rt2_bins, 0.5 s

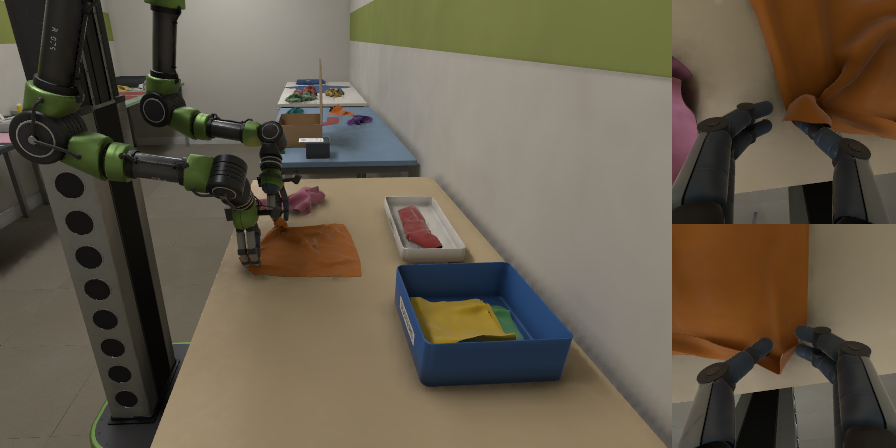R 288 -154 35, 11 0 -99, -9 -100 0, 24, tips 0 -21 145, 12 20 147, -12 20 147. L 332 82 34, 13 -4 -99, -24 -97 0, 24, tips 0 21 146, 12 -20 147, -12 -20 147. Base. Camera 438 -1074 524, 5 91 -40, 100 -5 0

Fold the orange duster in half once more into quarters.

0 132 120 151 129 146 131 206 128 128 128 128 128 128 128 128 128 123 137 144 132 144 132 206 128 128 128 128 128 128 128 128 128 128 128 128
